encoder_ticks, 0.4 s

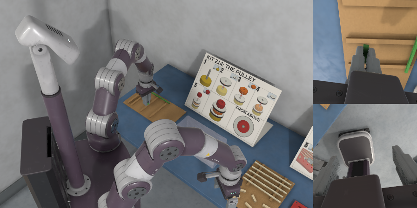R joints -3 21 0 112 0 46 3, 427 -168 233, 0 0 -100, 0 -100 0, 94. L joints 55 35 32 81 -1 32 61, 301 539 57, -1 0 -100, 90 43 -1, 8. Torso joints 712. Base. Camera 60 -737 1319, 16 69 -70, 97 -23 0
2013,2287,2053,3325,2047,2576,2083,94,2677,2451,2412,2966,2039,2413,2744,8,712,0,0,2048

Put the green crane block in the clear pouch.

2013,2286,2053,3325,2047,2576,2084,94,2551,2330,2429,3073,2042,2413,2640,0,712,0,0,2048
